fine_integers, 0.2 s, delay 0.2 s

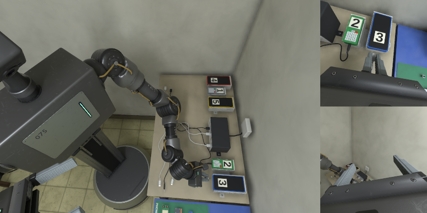R 389 -67 746, 36 93 -7, 86 -30 41, 110. L 582 249 82, 54 36 -76, 56 -83 0, 11. Base. Camera 569 10 1104, -37 36 -86, 78 62 -7
38911,-6717,74605,-13654,-14350,-17102,11000,58174,24899,8230,-26540,-8064,-9719,1082,0,0,0

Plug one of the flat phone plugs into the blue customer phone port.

38903,-6702,74608,-13654,-14351,-17104,11000,59102,24292,5988,-26540,-8054,-9723,0,20,1,-1
